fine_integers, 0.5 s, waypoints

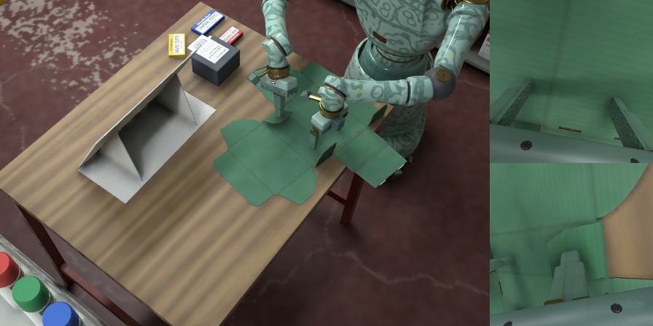R 692 26 42, 25 36 -90, 5 -93 -36, 0. L 638 171 15, 0 0 -100, -100 3 0, 96. Base. Camera 1545 756 1459, -38 -39 -84, -72 69 1
69164,2562,4228,-27481,-49,-3691,0,63783,17075,1485,-21877,22514,27,9641,0,0,0

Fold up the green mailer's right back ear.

69189,3151,4471,-27932,63,-3720,0,63747,17007,621,-21791,22618,39,9660,1,11,8
